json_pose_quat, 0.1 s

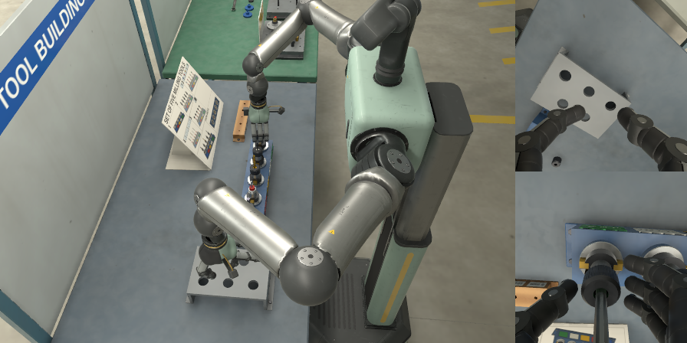R 418 -341 148, 0 0 -100, -12 99 0, 47, tips 0 -33 145, 23 31 147, 0 32 146, -23 31 146. L 452 350 316, 1 0 -100, 85 52 1, 32, tips 0 26 145, 23 -103 129, 0 -24 146, -23 -102 129. Base. Camera 259 891 1346, 9 -65 -75, -99 -9 -5
{"right": {"position": [0.418, -0.341, 0.148], "rotation": [0.000, -0.062, 0.998, 0.001], "gripper": 0.047, "thumb": [0.000, -0.033, 0.145], "index": [0.023, 0.031, 0.147], "middle": [0.000, 0.032, 0.146], "ring": [-0.023, 0.031, 0.146]}, "left": {"position": [0.452, 0.350, 0.316], "rotation": [0.004, 0.489, 0.872, 0.001], "gripper": 0.032, "thumb": [0.000, 0.026, 0.145], "index": [0.023, -0.103, 0.129], "middle": [0.000, -0.024, 0.146], "ring": [-0.023, -0.102, 0.129]}, "base": [0.000, 0.000, 0.000]}

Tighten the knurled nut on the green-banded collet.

{"right": {"position": [0.417, -0.341, 0.148], "rotation": [0.000, -0.285, 0.958, 0.001], "middle": [0.000, 0.031, 0.146]}, "left": {"position": [0.453, 0.350, 0.316], "index": [0.023, -0.103, 0.128]}}
